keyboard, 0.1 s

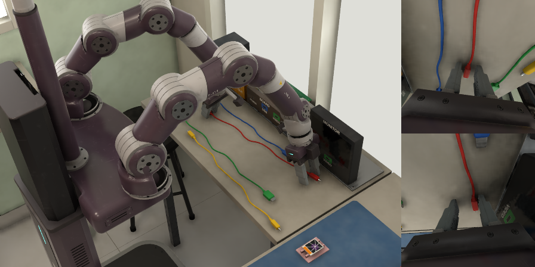R 225 1236 1142, 20 96 -20, 72 -1 69, 42. L -59 1235 1451, -22 95 23, -72 0 -69, 28. Base. Camera 2051, -5 68 74, 100 7 0

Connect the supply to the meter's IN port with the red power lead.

R> x1
